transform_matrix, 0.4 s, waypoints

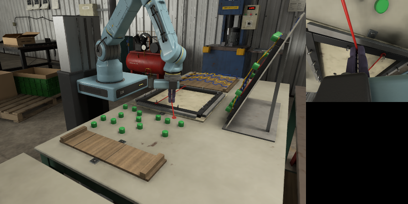R 523 -115 63, 0 0 -100, -86 -51 0, 3. Base. Camera 908 -875 375, -50 79 -36, 84 53 0
matrix: 0.512 -0.859 0.003 0.523 -0.859 -0.512 0.005 -0.115 -0.002 -0.005 -1.000 0.063; gripper: 0.003
base: 0.000 0.000 0.000

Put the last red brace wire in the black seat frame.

matrix: 0.165 -0.986 0.004 0.536 -0.986 -0.165 -0.001 0.023 0.001 -0.004 -1.000 0.063; gripper: 0.000
